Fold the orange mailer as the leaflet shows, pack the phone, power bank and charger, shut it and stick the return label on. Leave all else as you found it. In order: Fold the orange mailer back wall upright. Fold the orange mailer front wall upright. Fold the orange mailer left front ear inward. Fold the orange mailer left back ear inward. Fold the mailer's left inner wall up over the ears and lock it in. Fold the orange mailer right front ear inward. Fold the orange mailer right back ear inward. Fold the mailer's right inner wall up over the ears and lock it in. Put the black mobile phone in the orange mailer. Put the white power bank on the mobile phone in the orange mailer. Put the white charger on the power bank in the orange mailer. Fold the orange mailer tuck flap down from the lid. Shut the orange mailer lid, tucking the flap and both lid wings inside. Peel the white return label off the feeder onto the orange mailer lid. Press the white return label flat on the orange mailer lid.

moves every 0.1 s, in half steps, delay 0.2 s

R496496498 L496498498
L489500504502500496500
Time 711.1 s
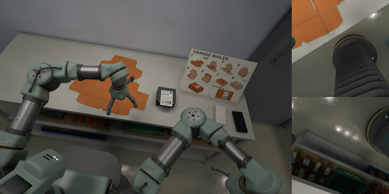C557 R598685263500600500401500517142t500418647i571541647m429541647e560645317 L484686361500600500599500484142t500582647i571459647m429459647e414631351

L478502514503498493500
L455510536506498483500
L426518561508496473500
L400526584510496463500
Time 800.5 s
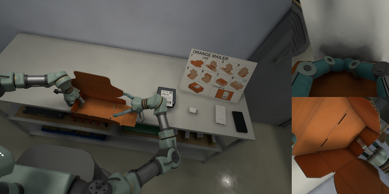C557 R485717372418555516444417496142t500419648i571541647m429542646e544698294 L414733382510599498466505594005t500512643i506503640m490491643e347656355

Rt500480489 L497500505495500469500t500493497i491499497m510509495
Rm499500500 L497498505494500466500t500494497i493498498m509508495
L499498506494500464500t500495497i494497498m508508495
Rt500481489 L501498507495500467500t500496498i495497499m508508495
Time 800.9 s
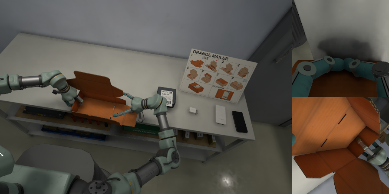C557 R485717372418555516444417496142t500418647i571541647m429541646e544698294 L414733383525597495468513594007t500512644i506502641m488490644e341660353

R500522500 L502498505496500472500t500496498i496496499m507508495
R511516501498500504500t500482489m502500501 L503496503t500497498m507508495
R523506502494504504500 Li497496500
R543494502488508501500m502499501 L504496500t500497499m507508495
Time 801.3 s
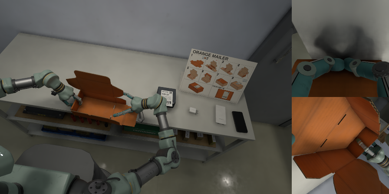C557 R485717372418555516444417496142t500418646i571541647m428541646e544698294 L414733384542590492471522593008t500513644i506502641m487489646e333666349

R560482499487510499500t500494496i497498499 Lt500500501i500494502m504505497
R559482486495506491500t500505502i496498502m505497502 L499496497501500498500
R545484470506498483500t500515506i492495503m510494503
R514486460521488470500t500517507i489494504m513493504 Li500495502
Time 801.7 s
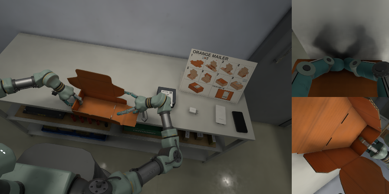C557 R492716373419556516444418504142t500411642i568540647m429541647e546696294 L415733384544590492471523593009t500513644i507501641m486489646e332667349

R481486460531482461500t500504501i501500498m498501498
R435482474535476457500t500507499i497498497m501499497 Lt500500499
R397476490533474456500t500506498i497498497m502499497e478492547
R366470504528474458500t500508499i493496498m506496498
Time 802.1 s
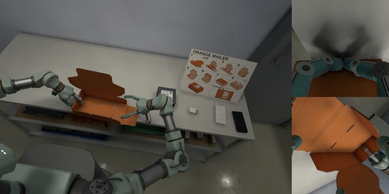C557 R494714367429568519430429490130t500426648i562536649m437536649e551691289 L415732384544589492471522593010t500513645i507500642m485489646e331667349

R349466512524476463500t500508499i491495499m508495499 Lt500502501i502494503m502503499
R344462514521480468500t500508500i490494500m509495500 L500498509500504500500
R345462512518482471500t500507500i489494500m510494500 L503498517500510500500
R353464507516484474500t500506500i495497500m510494500 L506498525500512500500t500499500i499497501m504505498
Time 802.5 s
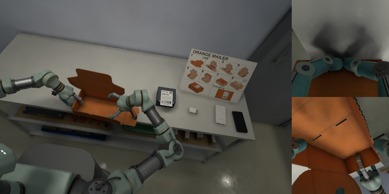C557 R472710368444580522418452468110t500437647i554531646m445532647e546689300 L415733384544589492471522593012t500514645i509499643m485489646e331668349

R368468505512486479500t500506500i496498500m508495500 L506496525500512500500t500498499i497498499m505505497
R407476501509490486500t500507500i496498500m504498500 L505496518
Rt500507500m503499500 Lt500499500i498497500m504504498
Rt500499500i495497500m505497500 Lt500499500i497498500m505504497
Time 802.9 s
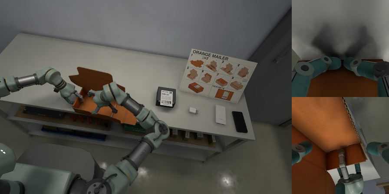C557 R447704370455586525416468456090t500445647i546526647m456525647e530683319 L416733388544589489478523595012t500514645i509498644m485490646e336667350

R502498496t500499500i499499500m501500500 Lt500498500m506505497
R502498496500500500500t500501500i499499500m501500500 Lt500498499i496499499
R503498497 Lt500497499m507505497
R507500499499500502500t500501500i501500500m499500500 L500496496i496499499
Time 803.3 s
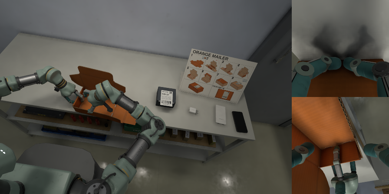C557 R444703370456586525416470455083t500447647i542524647m459524647e526680324 L416733389543589489478522595012t500514645i509498644m485490646e337667351

R500498500500498500500t500502500
R483496499501498498500
R477492498 L500496496
hold
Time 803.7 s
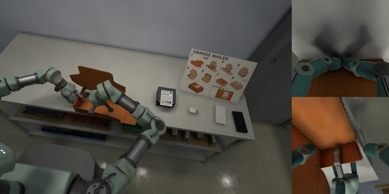C557 R444704370456586524416470454082t500450647i542524647m458524647e526681323 L416733389543589489478522595011t500513645i509498644m485490647e337667351

hold
R499498497
hold
hold
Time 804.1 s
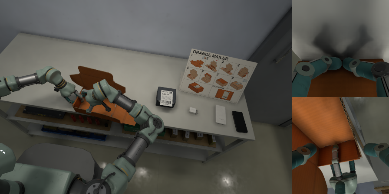C557 R442703370457587525416471454082t500451647i543524647m458524647e524680325 L416732389543589489478522595011t500513645i509498644m484490647e336667351

hold
L499496497
L498496495
hold
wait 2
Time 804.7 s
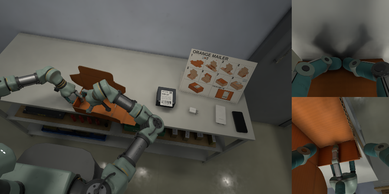C557 R442703370456587525416471454082t500451647i543524647m458524647e524680325 L416732388543589489478522595011t500513645i509498644m484490647e336667351

hold
Rt500506502i498500502m502499502
Rt500529505i492498505m507496504
Rt500551500i482493508m516490508
Rt500565487i476490507m522487507
Rt500552481i477490504m521487504
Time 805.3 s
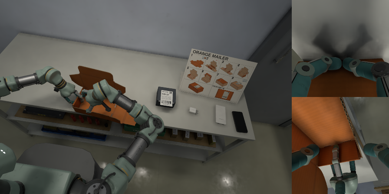C557 R442703370456587525416471454073t500460650i541524649m459523649e524680325 L416732388543589489478522595011t500513645i509498644m484490647e336667351

hold
Rt500514490i490495499m510494499
Rt500501499i493496497m507496497
Rt500495503i494494489m507497489
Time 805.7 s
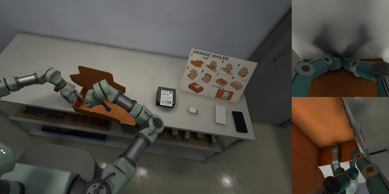C557 R442703370456587525416471454032t500527635i518515656m481510656e524680325 L416732388543589489478522595011t500513645i509498644m484490647e336667351

Rt500480512i499496471m504499473
Rt500474513i505499459m495504459
Rt500478509i509503468m491506465
Rt500481509m498504478
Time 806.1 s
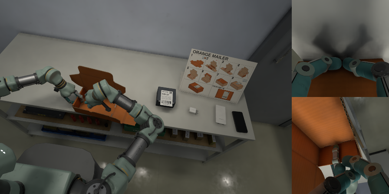C557 R442703370456587525416471454011t500523637i506506643m493504643e524680325 L416732388543589489478522595011t500513645i509498644m484490647e336667351

Rt500490504i502503491m497503495
Rt500496501i502501495m498501497
Rm498501498
R489502499503500503500 Lt500499499
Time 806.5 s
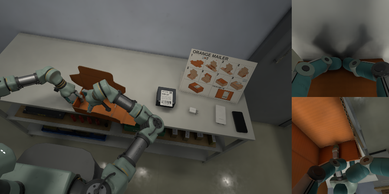C557 R442703370456587525416471454008t500502646i515509611m485509610e524680325 L416732388543589489478522595011t500513645i509498644m484490647e336667351

R476506500502502510500 Lt500499500i497498500m506504497
R449518501502504521500
R426526503501506531500
R407534506501506540500 Li498498499
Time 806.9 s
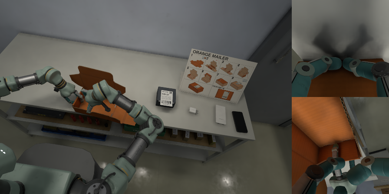C557 R440704370455586525417470454009t500500647i516509608m484509608e523681325 L416732388543589489478522595011t500513645i509498644m484490647e336667351

R403536506502508543500
R415534507501506536500
R437530508502504525500
R458526509 Li498498500
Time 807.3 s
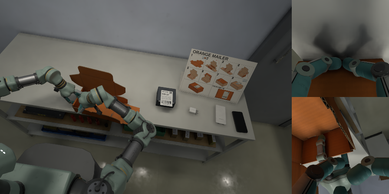C557 R425709371439574527423453457009t500500647i516509608m484510608e515696323 L416732388543589489478522595011t500513645i509498644m484490647e336667351

R473528510 Lt500500499
R484526506 L501496498
R492522503 Lm505504497
R498520499
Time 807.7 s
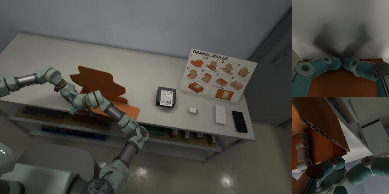C557 R415714373432567529428445458009t500500646i516509608m484510608e508705321 L416732388543589489478522595011t500513645i509498644m484490647e336667351

R499522497t500496503
R500526496
R500528496 Lt500500501
R499526493t500491506 Lm505504497
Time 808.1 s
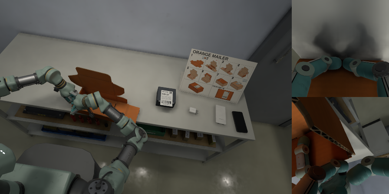C557 R414717374431566530428445457014t500507642i516509608m484510608e507707320 L416732388543589489478522595011t500513644i509499644m485490646e336667351

R499522493496500498500 Lt500499500i496498499m506504497
Rt500486509 Lt500498499m507505496
Rt500483510 Li495499498
Rt500481511
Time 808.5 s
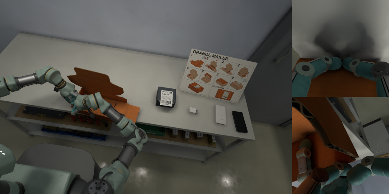C557 R415718375431566530428445457018t500513639i516509608m484510608e507708319 L416732388543589489478522595010t500513645i509498644m485490646e336667351

Rt500479512 Lt500498499m508506496
R498508490t500478512 Lt500499500i496499499m506505497
R498494490t500476513 Li497498500m505504498
R502478490t500475513
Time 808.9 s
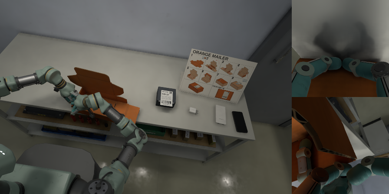C557 R415718375431566531428445457017t500512639i516509608m484510608e507708319 L416732388543589489478522595010t500512644i509498644m485490646e336667351

R510466487t500475512
R535456477t500476509 L499494497502500505500m506505497
R566448458499500497500t500481506 L501492494504500515500i496499499m508505496
R598454440501496487500t500486504 L502492490509502528500t500498499i496500498
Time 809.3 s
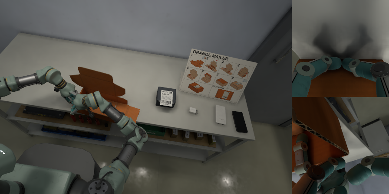C557 R415715374431566529428445458011t500497649i516509608m484510608e508706321 L416733388543589489478522595010t500512645i509498644m484490647e336667351

R618466425503490475500t500509497 L506492487510502540500t500500499i498499500m506504497
R633486422504482462500t500515495 L505492489511500543500
R639496423501478454500t500517493 L504494491510500540500
R645502433501476450500t500512495 L501496494507500528500t500501501i500497500m504502498
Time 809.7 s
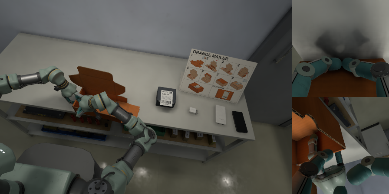C557 R429708365435571529426449456022t500480655i516509608m484510608e521700318 L415732388531595492476516596009t500512645i508498644m485492647e340662353

R648504441497474448500 L500496496504500515500t500503501i503496501m502500499
R652506451497472448500 L498486495t500511502i512491502m494496500
R653506458495472449500 L496470494t500511502i512491502m493496501
R655508464493470448500 L496444489t500509501i511493501m493495500
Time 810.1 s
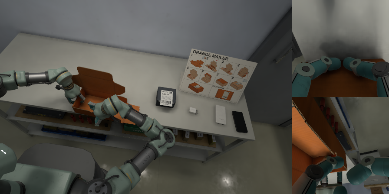C557 R455708353454586522421472445010t500499647i516509608m484510608e539685311 L416732387512599497474506596011t500514645i509497645m485492646e348656355

R657510469490470449500 L495422487t500506500i507495500m494496500
R649510472489472453500 L500410485498496499500t500506500i507496500m494496500
R639512476489474457500 L505412485497488497500t500507500i507496500m493496500
R610510480490478465500 L519432487494472493500
